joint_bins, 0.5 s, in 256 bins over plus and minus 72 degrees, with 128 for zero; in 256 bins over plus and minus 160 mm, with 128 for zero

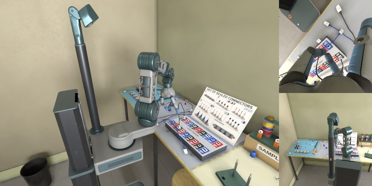R joints -1 -38 0 123 6 59 31, 460 164 174, 0 -8 -100, 100 4 0, 0, tips 0 -9 157, 124 0 138, 0 9 157, -124 0 139. Torso joints 592. Base. Camera -63 -686 731, 31 86 -40, 93 -36 -5

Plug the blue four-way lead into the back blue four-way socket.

119 128 140 123 132 123 133 45 128 116 128 128 128 128 128 141 128 128 128 128 128 128 128 128
